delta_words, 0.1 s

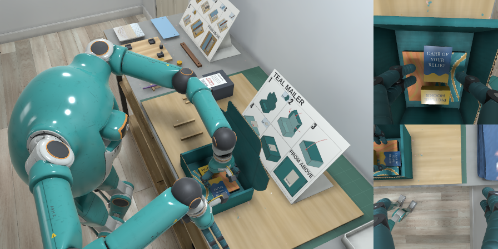R 64 893 434, 27 95 14, 41 1 -91, 126, tips 0 -86 139, 12 84 141, -12 85 140. L 117 1014 656, 0 100 1, -93 1 -38, 67, tips 0 43 142, 12 -41 142, -12 -41 142. Base. Camera 1091, 0 74 68, 100 0 0

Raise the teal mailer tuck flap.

R right 0t500499499i500500500m500500500 L left 10 up 35 near 1 tipaway 0 close 1t500500500i500500500m500500500 B500500500
